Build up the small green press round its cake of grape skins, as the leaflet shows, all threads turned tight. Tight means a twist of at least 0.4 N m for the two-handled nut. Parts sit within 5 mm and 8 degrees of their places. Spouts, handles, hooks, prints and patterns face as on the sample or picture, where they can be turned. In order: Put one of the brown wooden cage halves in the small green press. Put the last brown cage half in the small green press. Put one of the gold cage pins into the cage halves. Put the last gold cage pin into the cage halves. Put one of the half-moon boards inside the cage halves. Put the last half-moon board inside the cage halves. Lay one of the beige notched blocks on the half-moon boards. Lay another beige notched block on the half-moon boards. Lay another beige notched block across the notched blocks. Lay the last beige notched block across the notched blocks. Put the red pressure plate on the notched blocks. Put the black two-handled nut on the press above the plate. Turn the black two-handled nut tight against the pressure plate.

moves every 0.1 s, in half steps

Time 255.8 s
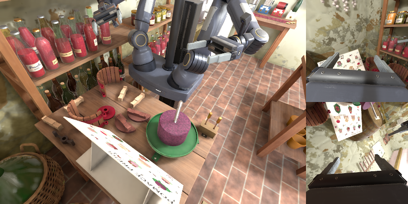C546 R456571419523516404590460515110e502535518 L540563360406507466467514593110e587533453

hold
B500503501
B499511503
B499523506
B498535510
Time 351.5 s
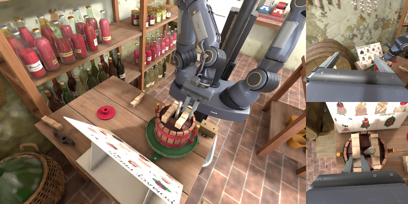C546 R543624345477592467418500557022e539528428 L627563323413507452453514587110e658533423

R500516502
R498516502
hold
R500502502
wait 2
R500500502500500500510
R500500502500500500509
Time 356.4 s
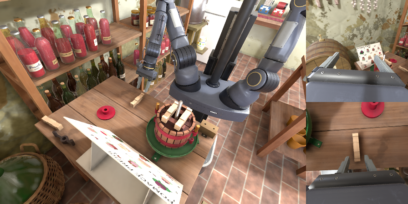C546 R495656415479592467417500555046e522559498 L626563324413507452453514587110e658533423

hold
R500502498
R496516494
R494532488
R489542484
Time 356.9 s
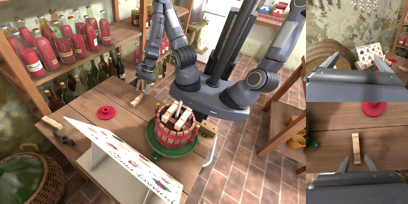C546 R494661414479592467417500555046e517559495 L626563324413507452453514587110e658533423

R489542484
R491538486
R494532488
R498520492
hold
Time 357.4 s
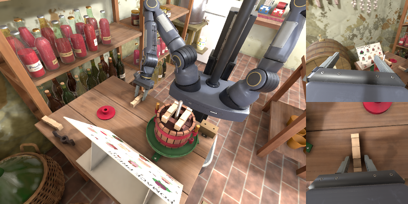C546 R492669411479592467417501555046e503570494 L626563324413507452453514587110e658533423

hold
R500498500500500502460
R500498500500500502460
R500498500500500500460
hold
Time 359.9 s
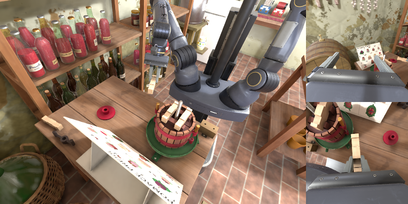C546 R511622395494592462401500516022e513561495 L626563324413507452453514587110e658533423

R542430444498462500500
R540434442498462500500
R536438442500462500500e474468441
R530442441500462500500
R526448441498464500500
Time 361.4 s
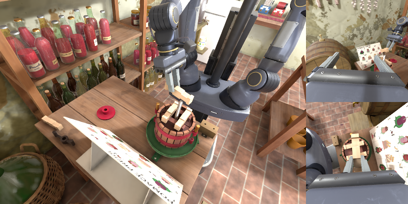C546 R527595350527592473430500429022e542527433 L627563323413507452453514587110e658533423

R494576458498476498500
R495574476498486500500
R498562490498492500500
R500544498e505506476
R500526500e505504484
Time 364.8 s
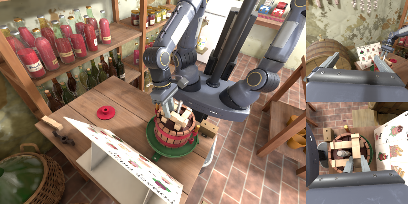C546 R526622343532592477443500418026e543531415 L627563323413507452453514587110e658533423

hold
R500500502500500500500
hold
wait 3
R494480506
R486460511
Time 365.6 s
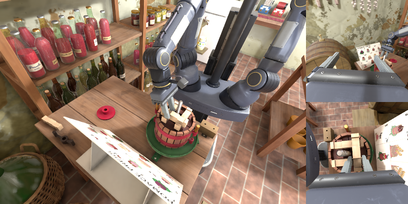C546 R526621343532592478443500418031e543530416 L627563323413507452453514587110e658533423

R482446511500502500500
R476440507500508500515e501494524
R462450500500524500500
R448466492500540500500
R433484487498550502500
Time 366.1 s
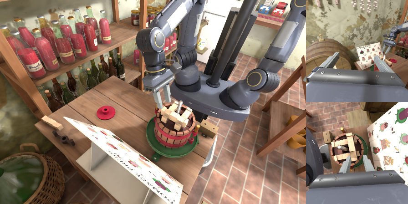C546 R517608343528592473430500429045e542529421 L627563323413507452453514587110e658533423

R427494487498554502500
R424502491498558502500e509504480
R426506493498558502500e513504475
R424510495498560502500e511506472
R426512499498558502500e509508470
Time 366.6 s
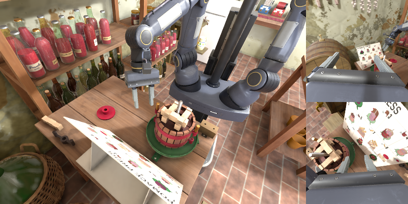C546 R498609340509592462404498473046e544530416 L626563323413507452453514587110e658533423

R424516501496558502500e511512464
R424516503496558502500
R426518507498558502500
R428518511498558502500
R428520513498558502500
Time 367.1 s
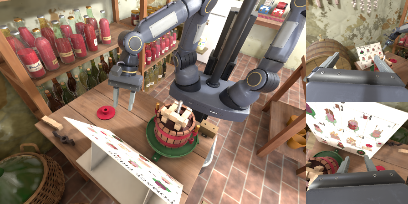C546 R478614341486591461404497526046e547534405 L626563323413507452453514587110e658533423

R429522515498556502500e508528442
R431522517498556502500e505534438
R431524521498558502500e501538438
R431524523498558502500e495542438
R433526527498558502500e491546438
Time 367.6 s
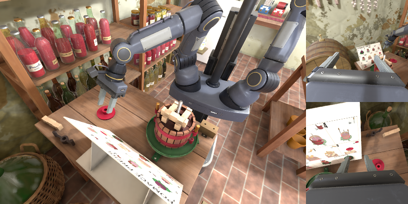C546 R459620345467590472430496571046e547543389 L626563323413507452453514587110e658533423

R433526529498558502500e487552438
R433528531498558502500e482556441
R435528535498556502500e476560445
R435530537498558502500
R440530539498558502500
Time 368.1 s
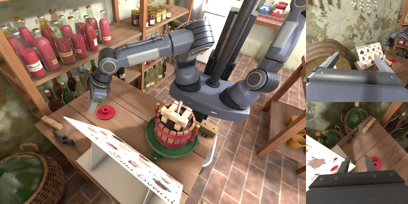C546 R441628353456590492475497597046e541558374 L626563323413507452453514587110e658533423

R438532541498558502500
R442534542496556502500
R442538544498558502500
R442542548498558502500e437576479
R446544548498556502500e435572489
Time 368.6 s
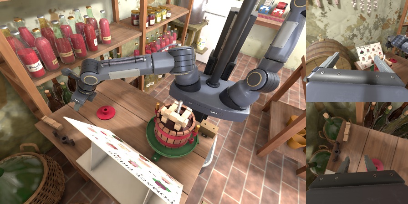C546 R425638364457589514528498596046e527576366 L626563323413507452453514587110e658533423

R456542542498548502500e442564496
R467536531498536502500
R479530521498522500500
R489524514498514500500
R496516506
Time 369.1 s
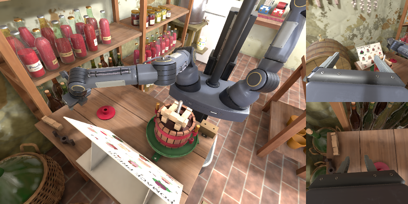C546 R417647371462589525555500583046e516588366 L626563323413507452453514587110e658533423

hold
hold
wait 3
R502496502
hold
R500496502
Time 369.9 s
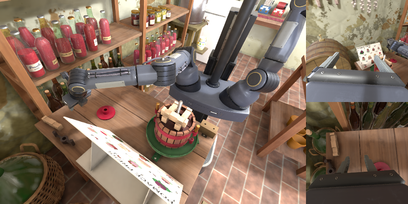C546 R417648371462589525556500583046e516588366 L626563323413507452453514587110e658533423

hold
hold
B500499500
B500491505
B499477513
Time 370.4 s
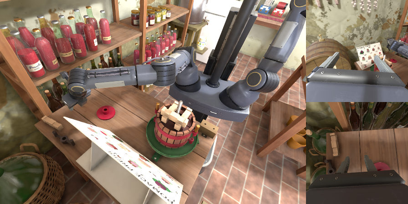C546 R416648371462589525555500583046e515588366 L626563323413507452453514587110e657533424

B499461521
B500450526
B501445529
B500449528
B500458523
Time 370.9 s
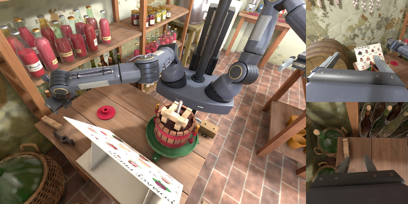C546 R399648365460589522547500588046e499588369 L613563337418507444445514582110e635533439

B500474514
B500489506
hold
hold
hold
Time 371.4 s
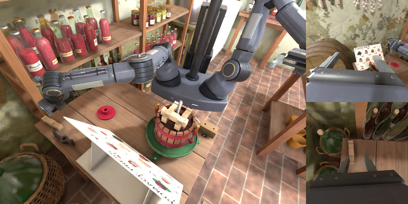C546 R396648362459589521545500589046e495588369 L610563340419507441443514581110e629533443

hold
hold
hold
hold
R500496500
R502496496
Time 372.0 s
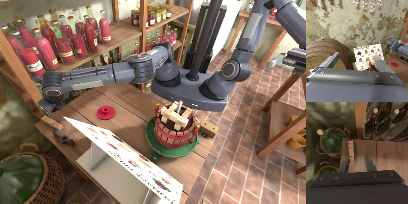C546 R395648362459589521545500589046e494588370 L609563340419507442443514581110e629533443

R501508484
R503524470
R503536466
R503538472
R501528484
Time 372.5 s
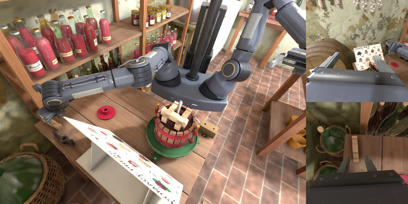C546 R396654356459589521545500589046e493593369 L609563340419507442443514581110e629533443

R502514494
R502504498
hold
hold
R494516504
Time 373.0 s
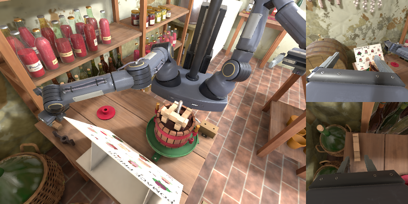C546 R396657354459589521545500589046e493595368 L609563340419507442443514581110e629533443

R486534509
R483542513500502500500
R483540513
R482536509
R486530509
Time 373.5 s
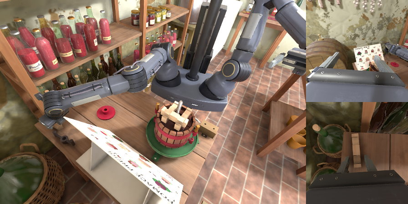C546 R392666356460589521546500589046e488600369 L609563340419507442443514581110e629533443

R492518506e492522500
R498504502e502510500
hold
R502496502500500500460
R500498502500500500460
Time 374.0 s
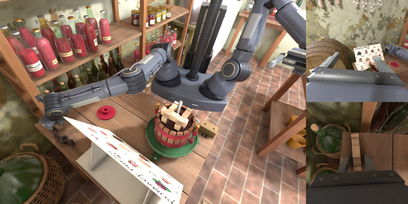C546 R390669357460589521546500589046e487603370 L609563340419507442443514581110e629533443

R500498500500500500460
hold
hold
R502498502500500502467
hold
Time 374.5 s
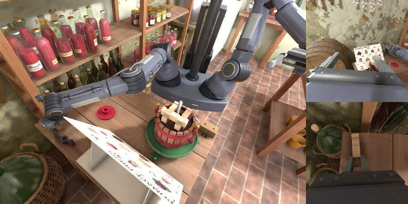C546 R390669357459589521546500589022e487603370 L609563340419507442443514581110e629533443

hold
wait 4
R502488502
R504474502500498500500
R514450501500490500500
R528430501500482500500
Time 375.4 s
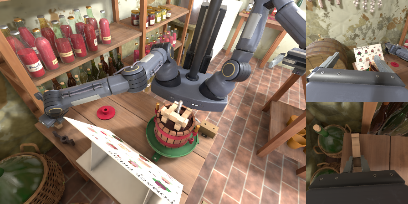C546 R392664357458589520543500590022e490598369 L609563340419507442443514581110e629533443

R548416498500472500500e566424493
R562412497500462500500e578414499
R574414497500454500500e585404511
R580418497500452500500e583400525
R584422497502448500500e580398539
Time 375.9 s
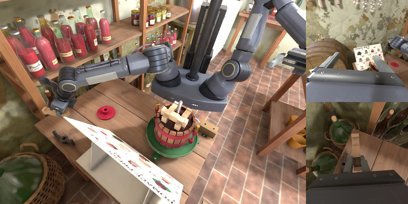C546 R408642356454589503509501600022e510574371 L609563340419507442443514581110e629534443

R588426496502446500500e574398551
R590432496500446498500e569404563
R594432496500444498500
R594434496502442500500
R596436496502442500500
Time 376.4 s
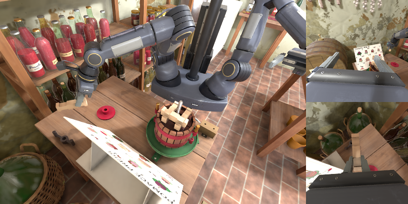C546 R433623355458589481458500591022e528548390 L609563340419507442443514581110e629533443

R598440498500442500500
R600442498500440500500e536440603
R600444498500440500500e530452601
R602446498500440500500
R602450498500440498500
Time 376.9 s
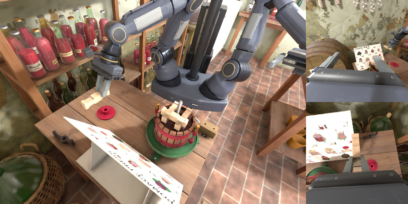C546 R456610354472589463420500561022e537533418 L610563340419507442443514581110e629533443

R600454500502442498500
R602456500502440500500
R604460500500440500500e499486576
R604464500500440498500e495490566
R602468502500442498500
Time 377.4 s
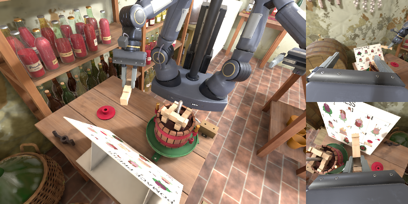C546 R487598354498589454400500504022e536528439 L610563341419507442443514581110e629533443

R600474502500442500500
R602478504500440500500
R600486504500440500500
R600496504500442498500
R602510504500440498500e468498507
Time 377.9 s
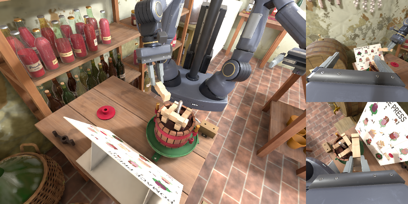C546 R513594355522589460412500452022e529527450 L610563341419507442443514581110e629533443

R600524506500442498500
R588546506500448500500
R570562505500458500500
R548570504500472500500
R526566503500484498500e511500466
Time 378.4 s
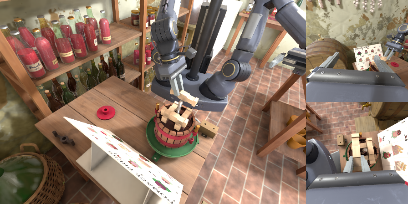C546 R535607356536589473440500420022e525527445 L610563340419507442443514581110e629533443

R510550502
R502530502500498500500
R500516502
R500506502
R500502502
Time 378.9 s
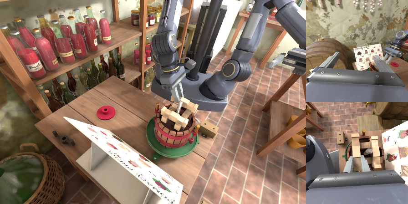C546 R536615356538589474443500418022e527527440 L610563340419507442443514581110e629533443

hold
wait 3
R498500500
hold
hold
hold
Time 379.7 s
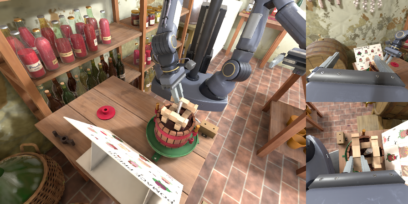C546 R536615356538589474442501418022e527527440 L610563340419507442443514581110e629533443

R494512498
R492524496498498500500
R492526496
R496520498
R498518500
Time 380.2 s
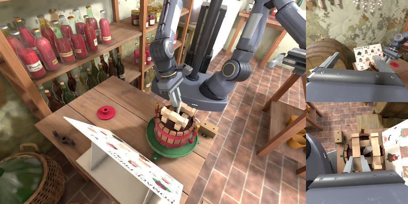C546 R535620355538589474443500418022e527527436 L610563340419507442443514581110e629533443

R500514502
R500508502
hold
hold
R498502502500500500510
R498502502500500500509
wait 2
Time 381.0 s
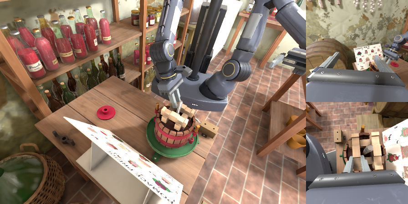C546 R535622356538589474443500418023e527527435 L610563341419507442443514581110e629533443

hold
R500498500
hold
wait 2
R492482506
R485464513e491496528
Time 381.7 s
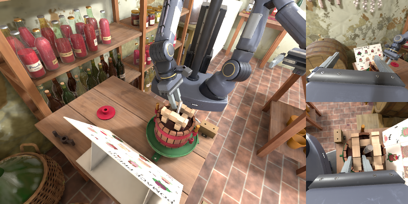C546 R534621356537589474443500418031e526527436 L610563340419507442443514581110e629533443

R479450515500500502500
R475452515502498504531
R461470518504492510500
R443494522505488518500
R427516527505482524500e498500496
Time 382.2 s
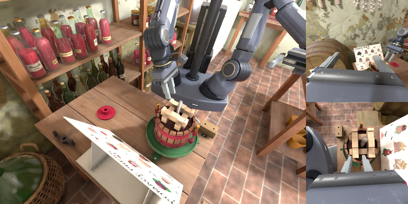C546 R527612359534591477446498416031e522527443 L610563341419507442443514581110e629533443

R415530530507480528500e501502484
R409540532509478530500e503502478
R409544532509478530500e501502474
R411546530507478530500e503502472
R407550530507478530500e505504468
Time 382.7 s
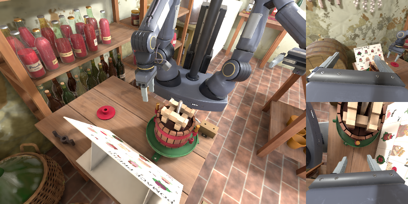C546 R502622367511599488466492406062e522527438 L610563341419507442443514581110e629533443

R407552530507480530500
R409552530507480530500
R411552530507478530500
R409554530509478530500e500510446
R409556530509478530500e499516438
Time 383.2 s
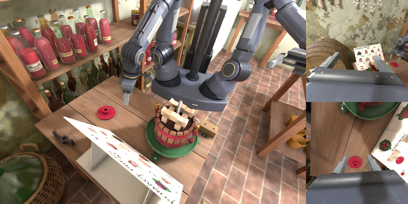C546 R477637375486599495488493401062e522529426 L610563341419507442443514581110e629533443

R411558528507480530500e493520434
R413562528505480530500e485524431
R417560525505480528500e479530427
R431554523505484522500
R453542516505488516500
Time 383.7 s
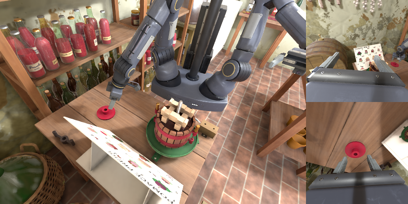C546 R455652381464593496507499400062e517536408 L610563340419507442443514581110e629533443

R474528509502494510500
R488518504500498506500
R494508502
hold
hold
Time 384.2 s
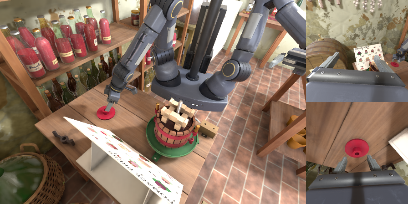C546 R451657383459591496510500400062e515539403 L609563340419507442443514581110e629533443

hold
hold
R492516500
R486534499
R480544501
R482542501
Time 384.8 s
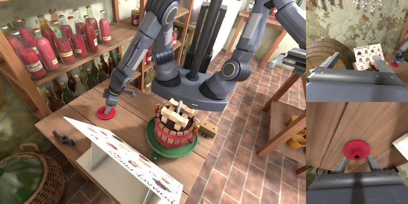C546 R448664382459591496510500400062e511542398 L609563340419507442443514581110e629533443

R482538501
R486530499
R492518500
hold
R500500502
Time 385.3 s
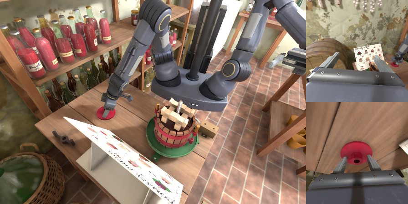C546 R446670382459591496510500400062e505547393 L609563340419507442443514581110e629533443

R500500502500498500460
R500498502500498500460
R500498502500500500460
R500498502500500500460
R500500502500500500460
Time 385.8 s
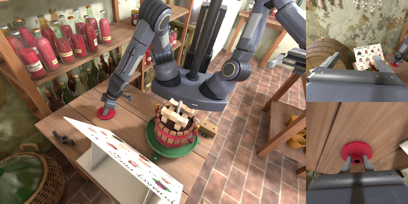C546 R446670382459591496511500401036e505547394 L609563340419507442443514581110e629533443

R500498500498500500490
R500498500498500500490
R502498500500500500490
hold
R500498502
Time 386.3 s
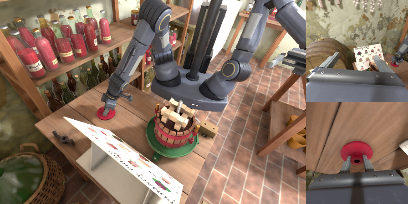C546 R446670382459591496511500401036e505547393 L609563340419507442443514581110e629533443

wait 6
R502498500
hold
hold
hold
R502488502
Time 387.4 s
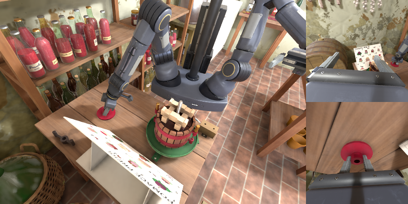C546 R446670382459591496511500401036e505547394 L609563340419507442443514581110e629533443

R504476500
R510454490498494500500
R519436477500490500500
R533418465500484502500
R544412454500476502500e557458560
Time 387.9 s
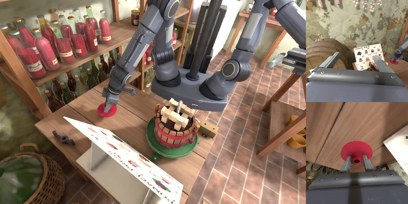C546 R450657377460591493517500402036e512539403 L609563340419507442443514581110e629533443

R552412448498472500500e549462566
R556416446498470500500e539468566
R560422447500470500500e529474565
R564422447500468500500
R566424449500466500500
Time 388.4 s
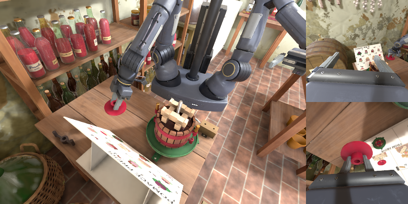C546 R467634362464591481546500411036e522531420 L609563340419507442443514581110e629533443

R572424451498466500500
R574428455498466500500
R576428459500464500500e500492548
R582428461500464500500e498494542
R585432464500464500500e492496538
